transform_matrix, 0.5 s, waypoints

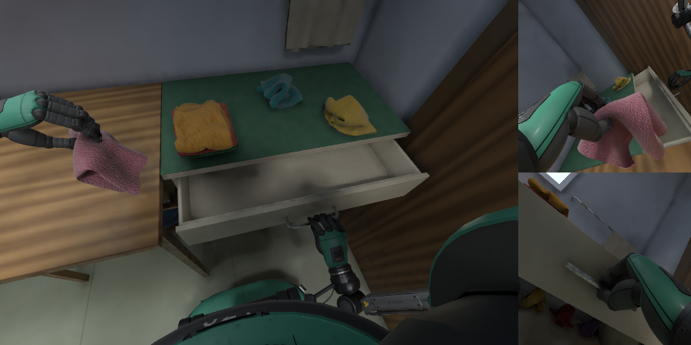R 308 -252 672, 88 -1 -48, 48 1 88, 0, tips 15 42 124, 22 52 125, 3 49 125, -12 55 121, -28 55 110. L 470 219 970, 9 -58 -81, -12 80 -59, 7, tips 16 -38 123, 20 -61 125, 5 -58 126, -12 -54 122, -28 -55 109. Base. Head -14 49. Camera 132 -19 1275, 53 -16 -83, -24 -97 3
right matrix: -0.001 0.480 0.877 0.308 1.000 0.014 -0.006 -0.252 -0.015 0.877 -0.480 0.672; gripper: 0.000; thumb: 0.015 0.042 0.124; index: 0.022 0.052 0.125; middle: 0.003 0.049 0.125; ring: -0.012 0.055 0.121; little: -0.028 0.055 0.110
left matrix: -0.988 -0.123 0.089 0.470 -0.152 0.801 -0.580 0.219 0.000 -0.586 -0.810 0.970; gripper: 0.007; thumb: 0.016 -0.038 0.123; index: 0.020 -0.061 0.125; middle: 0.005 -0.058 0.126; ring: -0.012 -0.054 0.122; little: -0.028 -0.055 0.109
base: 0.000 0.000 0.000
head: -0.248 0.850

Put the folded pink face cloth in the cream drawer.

right matrix: -0.002 0.479 0.878 0.293 1.000 0.001 0.002 -0.253 0.000 0.878 -0.479 0.672; thumb: 0.018 0.074 0.107; index: 0.019 0.033 0.116; middle: 0.004 0.042 0.121; ring: -0.012 0.052 0.120; little: -0.027 0.049 0.108
left matrix: -0.988 -0.124 0.089 0.469 -0.153 0.801 -0.579 0.219 0.001 -0.585 -0.811 0.971; gripper: 0.000; thumb: 0.020 -0.069 0.108; index: 0.021 -0.044 0.118; middle: 0.005 -0.046 0.120; ring: -0.012 -0.054 0.121; little: -0.028 -0.056 0.109
